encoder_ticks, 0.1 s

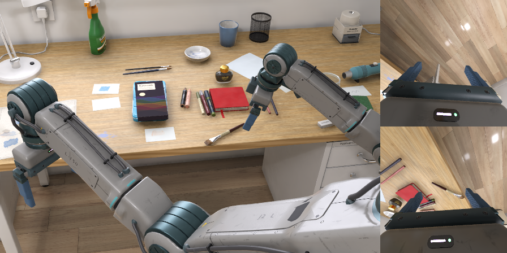R joints 13 17 103 15 -98 -17, 578 -346 99, 31 -3 -95, -32 94 -13, 110. L joints 47 0 67 0 -114 0, 725 239 194, 0 0 -100, 0 100 0, 110. Torso joints 779. Camera 111 604 874, 46 -63 -62, -80 -59 1
2196,2237,3221,2219,937,1859,110,2585,2047,2809,2046,751,2048,110,779

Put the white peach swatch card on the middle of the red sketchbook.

2257,2131,3112,2084,1005,1681,110,2585,2048,2809,2047,750,2048,110,780
